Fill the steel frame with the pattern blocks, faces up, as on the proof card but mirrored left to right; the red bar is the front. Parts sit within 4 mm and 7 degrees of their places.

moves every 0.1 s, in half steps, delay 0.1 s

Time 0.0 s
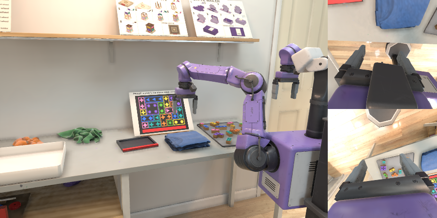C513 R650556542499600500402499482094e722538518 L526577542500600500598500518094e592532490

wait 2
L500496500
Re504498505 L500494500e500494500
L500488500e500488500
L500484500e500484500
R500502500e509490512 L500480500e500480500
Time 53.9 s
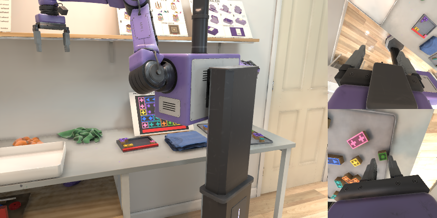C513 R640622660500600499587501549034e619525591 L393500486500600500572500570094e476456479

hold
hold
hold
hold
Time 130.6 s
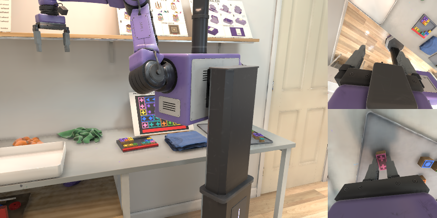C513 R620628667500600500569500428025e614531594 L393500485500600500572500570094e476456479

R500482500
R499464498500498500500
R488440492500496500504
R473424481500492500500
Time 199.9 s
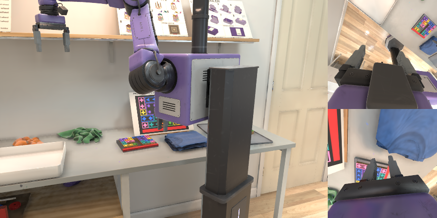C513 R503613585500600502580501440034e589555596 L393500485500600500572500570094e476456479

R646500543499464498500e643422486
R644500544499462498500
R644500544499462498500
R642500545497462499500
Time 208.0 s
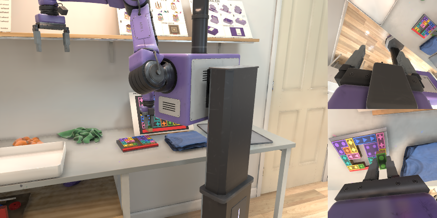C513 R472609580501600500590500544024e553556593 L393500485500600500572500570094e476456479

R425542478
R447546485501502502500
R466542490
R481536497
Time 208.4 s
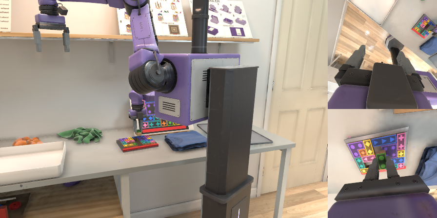C513 R461614577501600500590499543024e544558588 L393500485500600500572500570094e476456479

R491526499
R496518501
hold
R500504500
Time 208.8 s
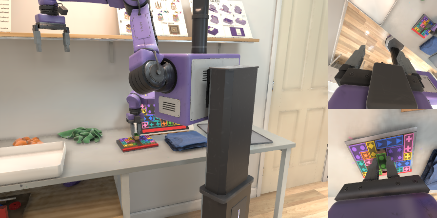C513 R459619576500600500591500542024e542560585 L393500485500600500572500570094e476456479

hold
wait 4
R503502501
R503506503
R503512503
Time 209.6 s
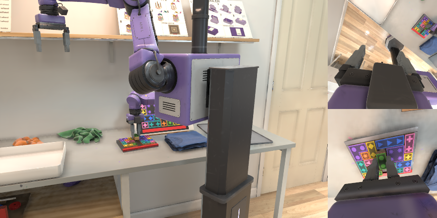C513 R459620576500600500591500542024e542560585 L393500485500600500572500570094e476456479

R501516502
R500516500
R498516501
R500516500
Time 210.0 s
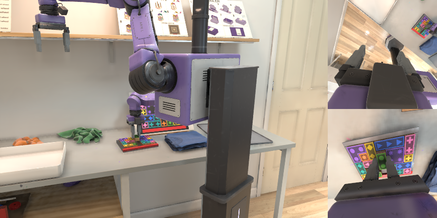C513 R459622577500600500591500542024e542561584 L393500485500600500572500570094e476456479

R500516500
R500516500
R501512502
hold
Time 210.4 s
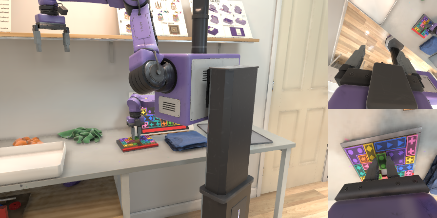C513 R459624577500600500591500542024e542562584 L393500485500600500572500570094e476456479

R500502500
hold
hold
R500500500500500500510
hold
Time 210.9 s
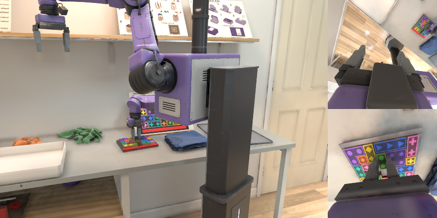C513 R459625577500600500591500542024e542562584 L393500485500600500572500570094e476456479

hold
hold
R500494500
R500482500
R510468504
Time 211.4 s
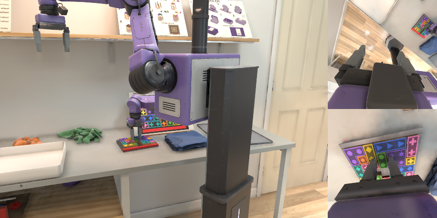C513 R459625577500600500591500542034e542561584 L393500485500600500572500570094e476456479

R528456510500498500500
R558450522
R588450532
R614456543e609488553
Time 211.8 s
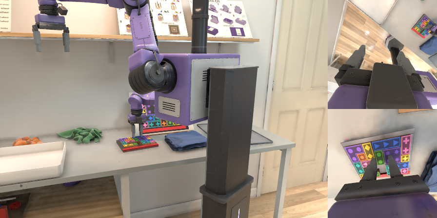C513 R463618579500600501590500543034e549559589 L393500485500600500572500570094e476456479

R631468549499498498500
R638480551
R643488551
R644494553499498498500
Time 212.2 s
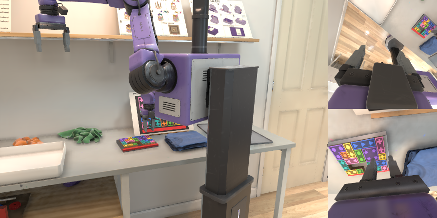C513 R483613586499600501590500544034e569557596 L393500485500600500572500570094e476456479

R644498553
R644500555499498498500e643462502
R645500552499498498500
R645500552499498498500
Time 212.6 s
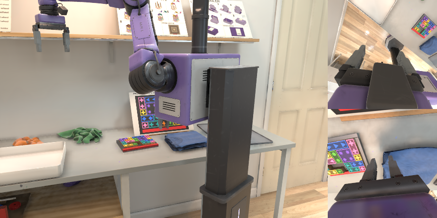C513 R505613594499600500590500545034e592551597 L393500485500600500572500570094e476456479

R644500553
R644500553499498498500
R642500554
R642500554499496498500
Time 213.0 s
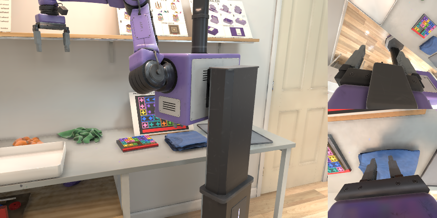C513 R527613601500600500589500546034e612538594 L393500485500600500572500570094e476456479

R642500554
R642498554
R642498554
R642498554500498500500
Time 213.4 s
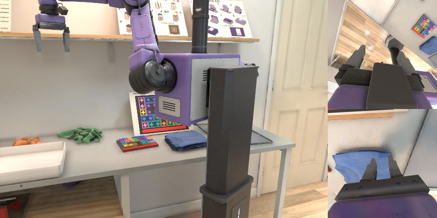C513 R549613610500600500588500547034e624521587 L393500485500600500572500570094e476456479

R644500553
R644498553
R644498553
R642498554500498500500e521442460
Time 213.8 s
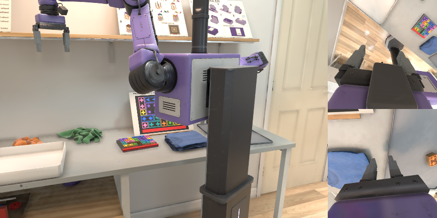C513 R572613617500600500588500548034e630508580 L393500485500600500572500570094e476456479

R642498554e515454466
R642500554e510464472
R642500554e510478477
R642500554e510488481
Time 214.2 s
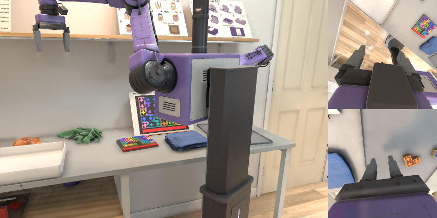C513 R594613625500600500587500549034e632502575 L393500485500600500572500570094e476456479

R644498553502498499500e510500487
R639500552e508506493
R634506550e504514500
R619514545500498500500
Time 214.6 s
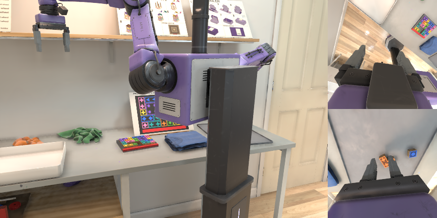C513 R616613633500600500587500549034e633502573 L393500485500600500572500570094e476456479

R604522539
R583530531
R563534522
R545534515501498497500
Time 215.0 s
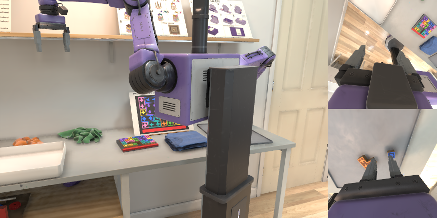C513 R632616639499600499587501550034e633508575 L393500485500600500572500570094e476456479

R527530509
R513524506
hold
R503508501
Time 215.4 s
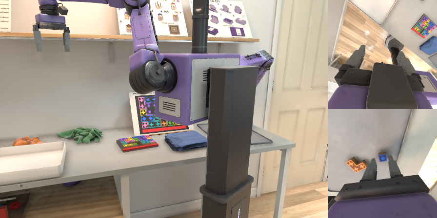C513 R636621641500600500586500551034e632511577 L393500485500600500572500570094e476456479

R502504499
hold
hold
hold
